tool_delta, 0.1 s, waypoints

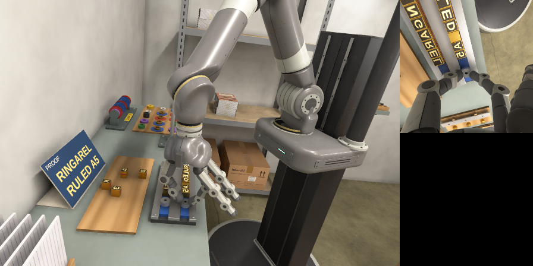R 15 410 531, 6 100 -2, 96 -7 -28, 13, tips 0 -19 176, 30 124 157, 0 17 178, -30 125 157. Base. Camera 463, 5 39 92, 99 -13 0

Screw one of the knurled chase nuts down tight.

R501501502500493599487t500504499i500491507m500493498r500491508 B499500500
